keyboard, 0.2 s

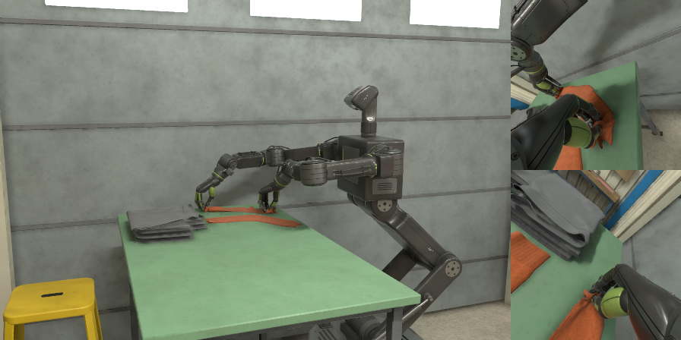R -218 491 2047, -2 100 -1, -95 -2 -31, 0, tips 13 48 121, 22 56 126, 3 56 126, -12 49 122, -28 51 109. L 60 493 2022, -4 100 2, 81 5 -58, 0, tips 17 -47 121, 24 -59 125, 4 -56 125, -12 -53 122, -28 -55 109. Base. Camera 1329, 0 16 99, 100 0 0

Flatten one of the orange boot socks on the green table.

R> d1 r10 s1 j1 L> d1 r9 s2 ring 0 1 0
